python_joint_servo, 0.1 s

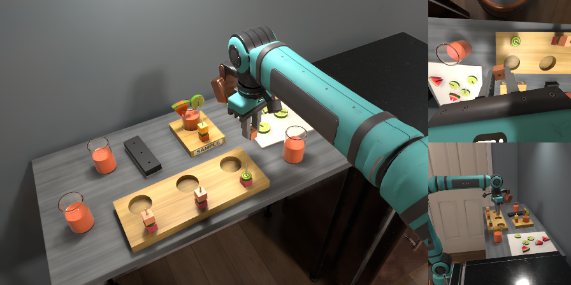R joints -11 -13 105 -1 88 -14, 510 83 1035, 0 -1 -100, -43 90 -1, 22. Base. Camera -83 330 1625, 69 -18 -70, -29 -96 -5
arm.servo_j([-0.187, -0.236, 1.832, -0.009, 1.542, -0.252])
arm.gripper.move(0.022)
base.move(0.000, 0.000, 0.000)

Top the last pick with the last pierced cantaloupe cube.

arm.servo_j([-0.272, -0.295, 1.860, 0.001, 1.577, 0.043])
arm.gripper.move(0.017)
